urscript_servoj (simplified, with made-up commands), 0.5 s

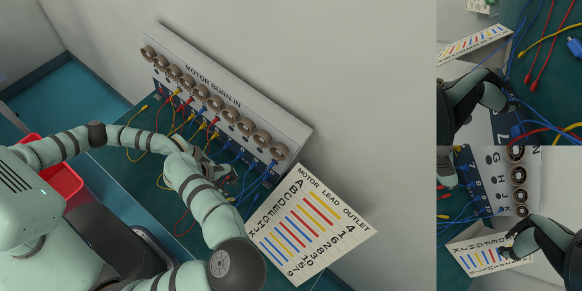R joints 137 59 -118 126 -138 102 -132, 464 -218 302, -2 -57 -82, 100 -3 0, 12, tips 13 22 104, 13 57 105, 6 36 62. L joints 62 19 -55 83 58 -57 -19, 563 -80 85, 57 0 -82, 0 100 0, 12, tips 13 -22 105, 13 -57 105, 6 -36 62. Torso joints 227. Base. Camera 228 -337 1075, 37 27 -89, 65 -76 4
right: servoj([2.3910, 1.0365, -2.0674, 2.2078, -2.4138, 1.7770, -2.2982])
right: rq_move(217)
right: set_thumb([0.013, 0.022, 0.104])
right: set_index([0.013, 0.057, 0.105])
right: set_middle([0.006, 0.036, 0.062])
left: servoj([1.0764, 0.3393, -0.9542, 1.4434, 1.0050, -0.9916, -0.3291])
left: rq_move(217)
left: set_thumb([0.013, -0.022, 0.105])
left: set_index([0.013, -0.057, 0.105])
left: set_middle([0.006, -0.036, 0.062])
set_torso([0.227])
set_base([0.000, 0.000, 0.0000])

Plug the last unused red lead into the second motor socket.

right: servoj([2.3910, 1.0376, -2.0673, 2.2085, -2.4139, 1.7766, -2.2981])
right: rq_move(215)
right: set_thumb([0.012, 0.022, 0.104])
right: set_middle([0.006, 0.037, 0.062])
left: servoj([1.0435, 0.2238, -1.0029, 1.2366, 0.9075, -0.8171, -0.4287])
left: rq_move(218)
left: set_thumb([0.013, -0.021, 0.104])
left: set_index([0.012, -0.057, 0.105])
left: set_middle([0.005, -0.036, 0.062])
